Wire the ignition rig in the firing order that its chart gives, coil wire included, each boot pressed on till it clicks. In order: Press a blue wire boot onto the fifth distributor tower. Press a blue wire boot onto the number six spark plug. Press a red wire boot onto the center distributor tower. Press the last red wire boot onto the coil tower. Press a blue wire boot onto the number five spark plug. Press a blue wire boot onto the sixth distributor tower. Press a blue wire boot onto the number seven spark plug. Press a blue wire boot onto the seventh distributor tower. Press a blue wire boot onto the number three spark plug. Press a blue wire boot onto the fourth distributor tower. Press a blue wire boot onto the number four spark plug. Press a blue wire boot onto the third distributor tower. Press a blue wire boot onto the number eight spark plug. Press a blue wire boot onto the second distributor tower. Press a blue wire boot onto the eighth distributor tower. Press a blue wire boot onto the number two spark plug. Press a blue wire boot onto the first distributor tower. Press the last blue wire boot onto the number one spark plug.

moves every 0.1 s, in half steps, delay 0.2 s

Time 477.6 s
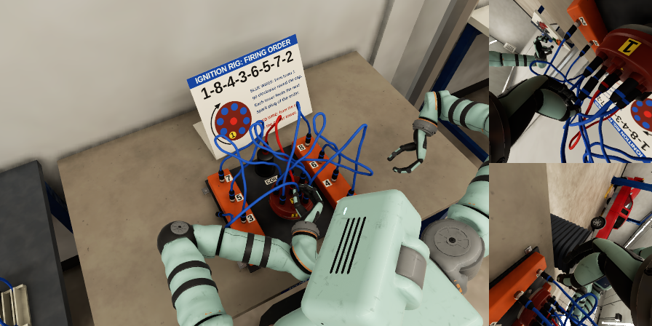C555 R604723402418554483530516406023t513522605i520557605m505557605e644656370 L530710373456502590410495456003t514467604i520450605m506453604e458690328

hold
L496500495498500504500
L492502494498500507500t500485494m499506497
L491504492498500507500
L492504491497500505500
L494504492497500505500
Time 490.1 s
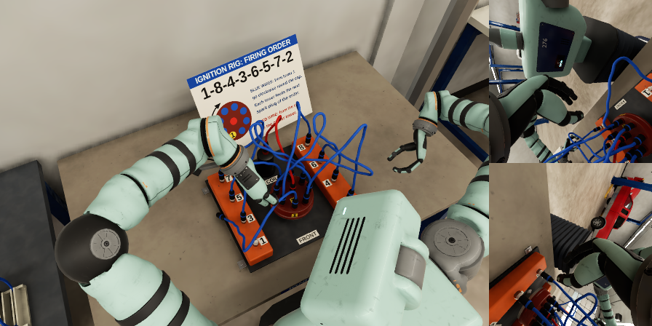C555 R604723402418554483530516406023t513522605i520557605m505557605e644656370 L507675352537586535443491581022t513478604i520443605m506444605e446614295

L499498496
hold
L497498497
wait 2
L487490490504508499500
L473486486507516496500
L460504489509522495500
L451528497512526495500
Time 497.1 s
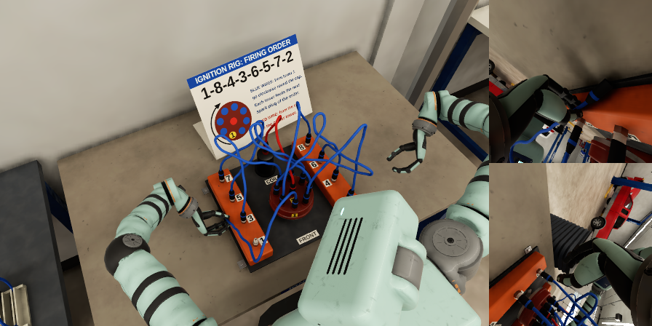C555 R604723402418554483530516406023t513522605i520557605m505557605e645656370 L479750368592532522502438579004t513475605i520460605m506456605e436678316

hold
hold
L506496500t502482494i497509496m499509496
L504494499t502480493i496511495m499510495
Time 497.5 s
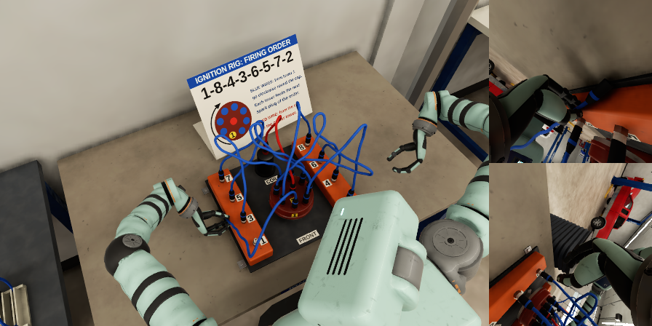C555 R604723402418554483530516406023t513522605i520557605m505557605e645656370 L479750368592532523502438579004t513475605i520460605m506457605e436678316

Lt502479493
L503494500m498510495
L494482500
L488468495499500498500t502482494i497511495m498507497
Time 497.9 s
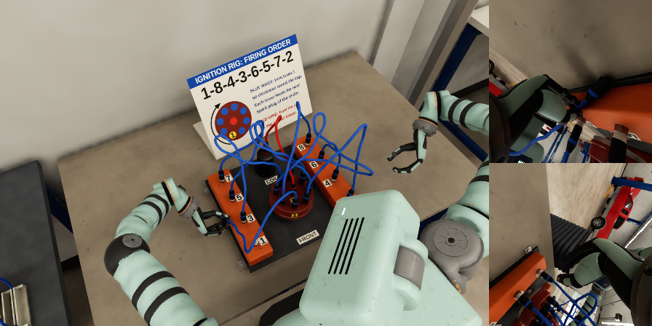C555 R604723402418554483530516406023t513522605i520557605m505557605e645656370 L479749369592532523502438579003t512474605i519459605m507459604e436678315

L491452484492494491500t502483495i498510496m498506497
L501444476487490485500
L503462482490494488500
Lt502480494i496510496m498508496
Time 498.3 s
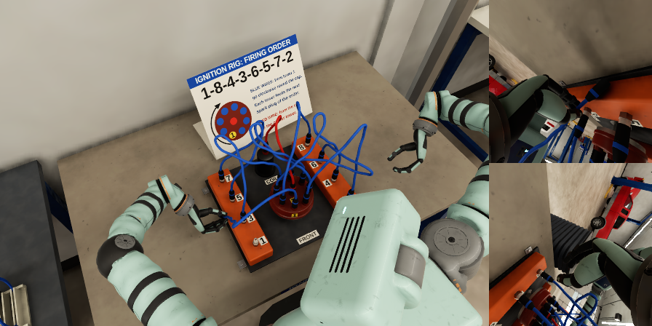C555 R604723402418554482530515406023t513522605i520557605m505557605e645656370 L478740366593528525495442582003t513475605i520460605m506459605e432673312

L499496498499500498500t502479493m498509495
hold
Li496511495
Lt502479493
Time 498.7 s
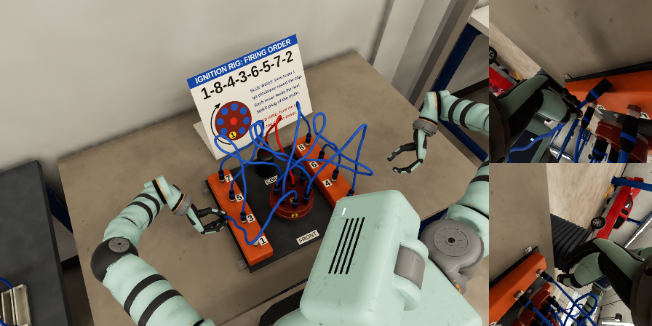C555 R604723402418554482530515406023t513522605i520557605m505557605e645656370 L478739366593526525493444583003t513475605i519459605m505459605e432673311

hold
Li494509496
L499498496
Li495511495
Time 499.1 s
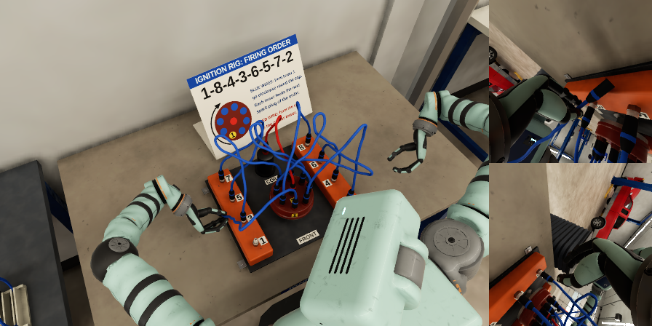C555 R604723402418554483530516406023t513522605i520557605m505557605e645656370 L478739366593526525493444583002t513475605i521459605m505459605e432673311

hold
hold
L512470480489494491500e491486489
L526446463480486483500e478476474
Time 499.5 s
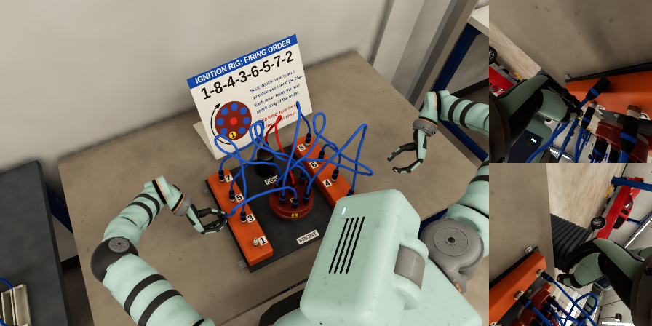C555 R604723402418554482530515406023t513522605i520557605m505557605e645656370 L478739366593526525493444583002t514474605i520459605m505460605e432673311

L536442459478484480500t501478492m499509495e477482470
L543446461478486477500e482492476
L546452464477486475500
L547454466477486475500
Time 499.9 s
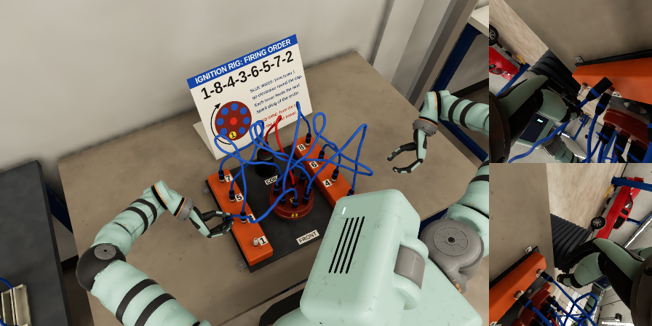C555 R604723402418554483530516406023t513522605i520557605m505557605e645656370 L486727358593517532477460589002t514474605i520459605m507460605e427668305

L545456470477486475500
L542458472478488477500
L539462475479488478500
L533472480482490479500
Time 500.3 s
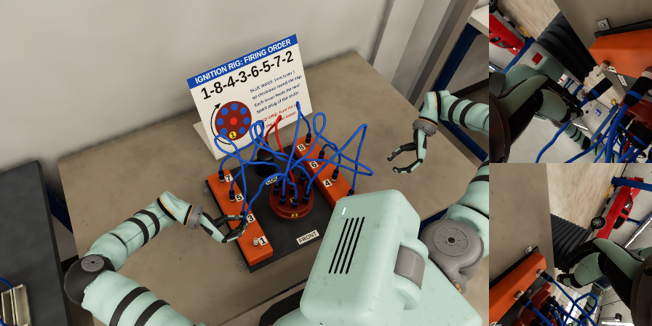C555 R604723402418554482530515406023t513522605i520557605m505557605e645656370 L496718353591508540462482591002t514474605i521459605m507460605e423669300

L518496487487494485500
L505516493
L500514497
hold
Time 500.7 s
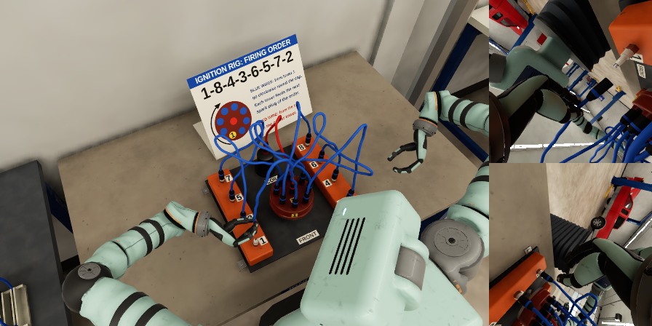C555 R604723402418554483530516406023t513522605i520557605m505557605e644656370 L500717350590502544456495590002t514474605i521459605m507460605e423672298

hold
hold
hold
hold
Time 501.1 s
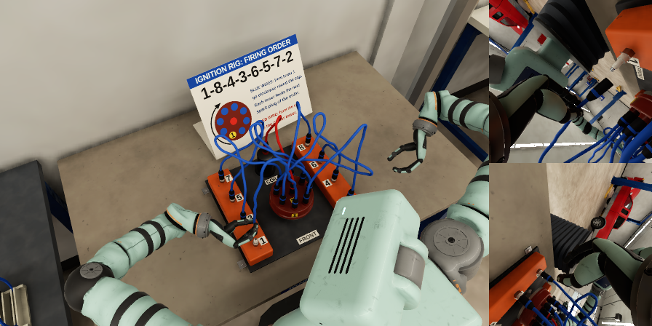C555 R604723402418554483530516406023t513522605i520557605m505557605e645656370 L500718350590502544456495590002t514474605i521459605m507460605e423673298

hold
hold
L500500494
L502502490t501479492m498508495
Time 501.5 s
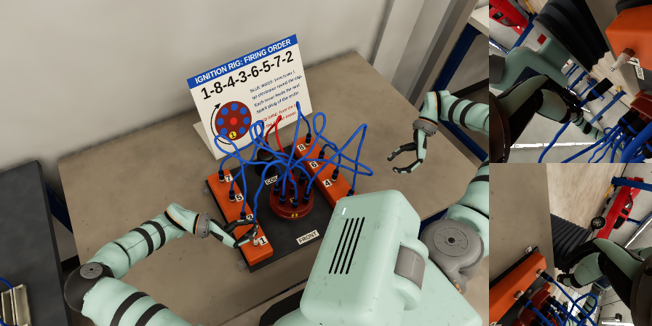C555 R604723402418554483530515406023t513522605i520557605m505557605e645656370 L500718350590502544456495590002t514474605i521459605m507460605e423673298

L503502487
L500504487t501479493e500498500
L501504489
L502504493m502507496
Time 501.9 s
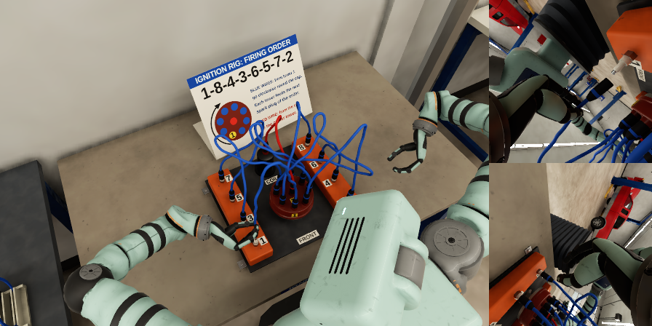C555 R604723402418554483530516406023t513522605i520557605m505557605e645656370 L501719349590502544456495590002t514474605i520459605m502461604e422673298

L500508494i496511495
L499510496
L499510498
L499508498499498498500
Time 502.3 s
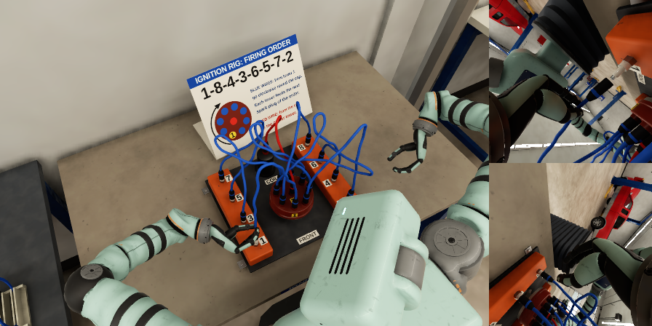C555 R604723402418554483530516406023t513522605i520557605m505557605e644656370 L501721348590502544456495590002t514474605i521459605m503461605e423674298

L497506500495498497500
L497506503490500498500
L498506504490500498500
L498506504490500498500
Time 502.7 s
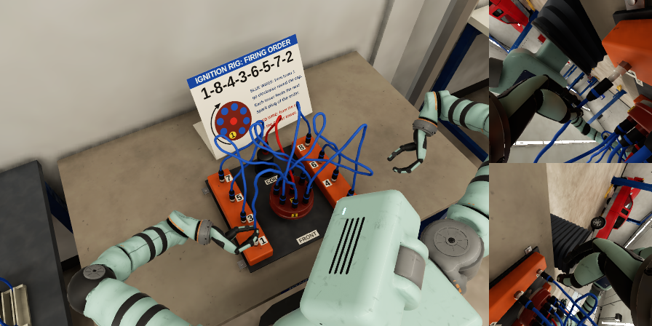C555 R604723402418554483530516406023t513522605i520557605m505557605e645656370 L501724349590503544455500590002t514474605i521459605m503460605e423676299

L498506501493500498500
L499510498
L500510497
L500512497
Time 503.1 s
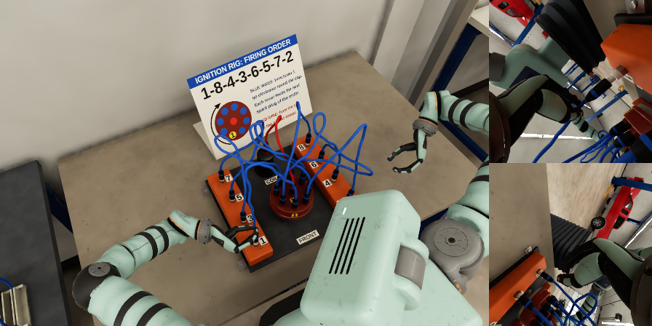C555 R604723402418554483530516406023t513522605i520557605m505557605e644656370 L501725350590503544455504589002t514474605i521459605m503461605e424678300

L499512498
L497512497498500501500
L497514497
L497516497
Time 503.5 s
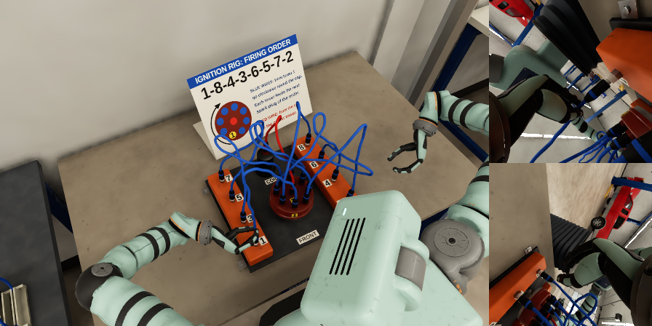C555 R604723402418554483530516406023t513522605i520557605m505557605e644656370 L501727350590504544456504589002t514474605i521459605m503461605e425679301

L497516497500500500500
L500516497
L500518497
L497520497
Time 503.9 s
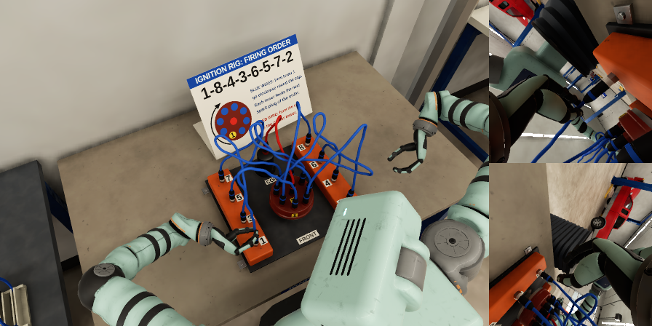C555 R604723402418554483530516406023t513522605i520557605m505557605e644656370 L501729350590503544456505590002t514474605i521459605m503461605e425681301

L497524497
L499526496
L497526497
L497498500500500500500
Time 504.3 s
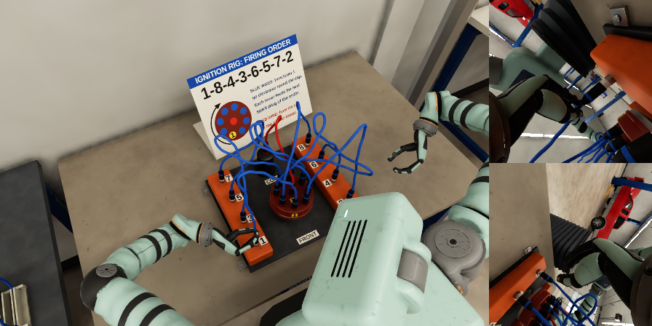C555 R604723402418554483530516406023t513522605i520557605m505557605e644657370 L501730350590502544456504590002t513475605i520459605m503461605e426682301

L496496498498500501500
hold
R499496498
hold
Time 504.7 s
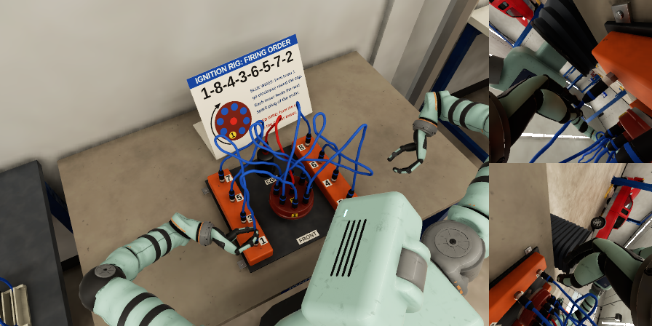C555 R604723402418554482530515406023t513522605i520557605m505557605e644657370 L501729350590502544456505590002t513475605i520459605m503461605e425682301

hold
hold
hold
hold
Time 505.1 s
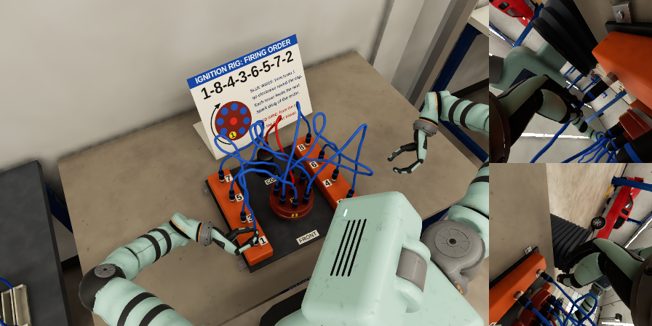C555 R604723402418554483530516406023t513522605i520557605m505557605e644657370 L501729350590502544456505590002t513475605i520459605m503461605e425681301

hold
L499504496t501481493i497509496m501506496
L499500496t501486496i499503498m502501498
L499500496t500497499i500491500m502490500
L497502497500500503500t500503500i500485501m502484501
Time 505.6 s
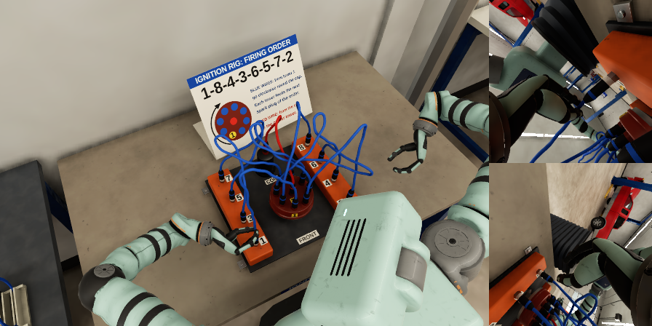C555 R604723402418554483530516406023t513522605i520557605m505557605e644657370 L501728350590503544456505590002t513475605i521459605m503460604e425681301

Lt500505500i500484500m502483501
Lt501506500i499489500m501489501
Lt500503500i499496500m501496500
Lt500501500
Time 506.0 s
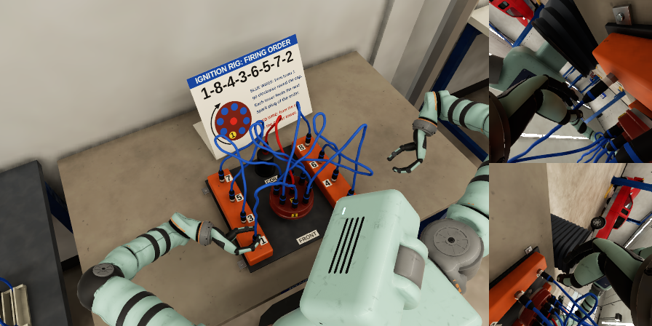C555 R604723402418554482530515406023t513522605i520557605m505557605e644656370 L501729350590504544456504590022t513478605i521443605m506443605e425681300

Lt500499500i500501500m500501500
L497498497t500499500
L487498490
L472496482
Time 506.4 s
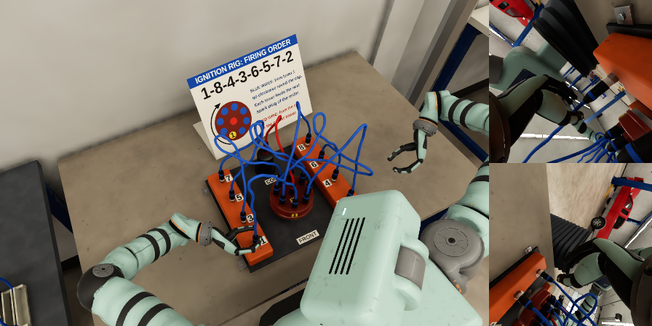C555 R604723402418554483530516406023t513522605i520557605m505557605e644656370 L501729349590504544456504590023t513478604i520443605m506443605e425681300

L455490475
L443484469
L434478462e479474460
L430470457e480466457
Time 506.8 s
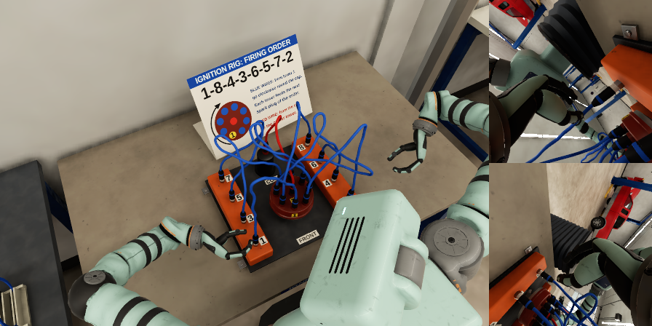C555 R604723402418554483530516406023t513522605i520557605m505557605e645656370 L491727345589504544455504589022t513478604i520443605m506443605e421678294

L430464457
L436464457
L446468464
L456472472
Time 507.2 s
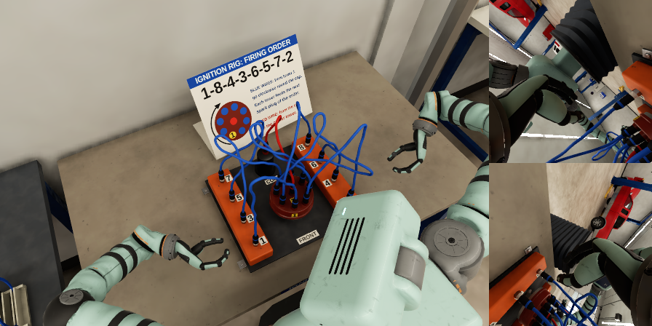C555 R604723402418554483530516406023t513522605i520557605m505557605e644656370 L476720336589504545455504589022t513478604i520443605m506443605e416670282

L466478479
L479486484
L491492492
hold
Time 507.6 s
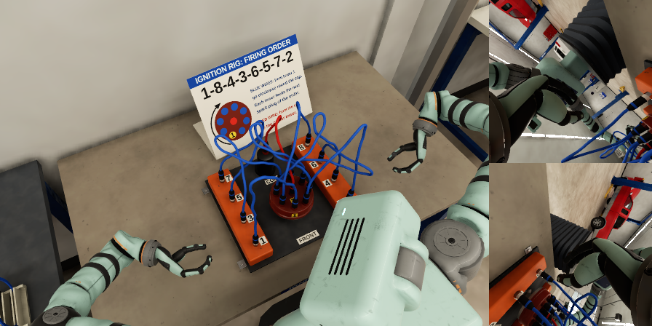C555 R604723402418554483530516406023t513522605i520557605m505557605e644656370 L469716331590504544456504589022t513478604i520443605m506443605e415667276

hold
hold
hold
hold
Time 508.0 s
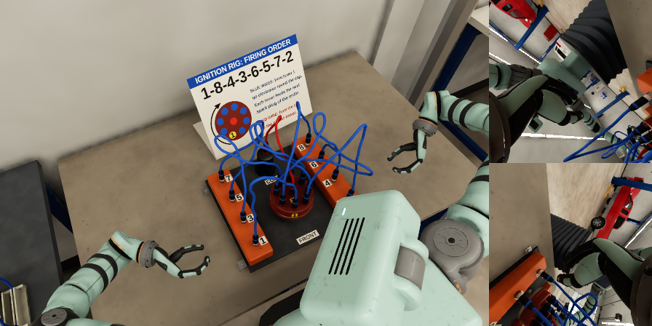C555 R604723402418554483530516406023t513522605i520557605m505557605e644656370 L468716331590504544456504590022t513478604i520443605m506443605e415667276

hold
hold
hold
hold
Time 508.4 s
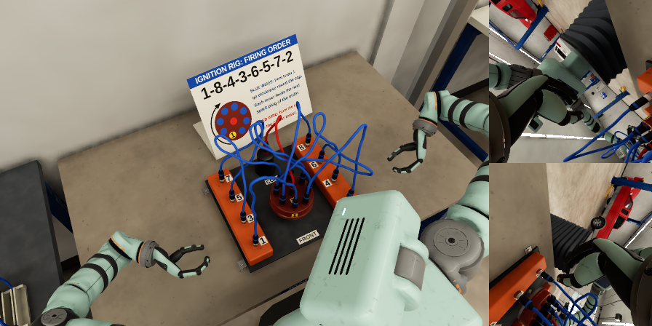C555 R604723402418554483530516406023t513522605i520557605m505557605e644656370 L468716331590504544456504590022t513478604i520443605m506443605e415667276

done
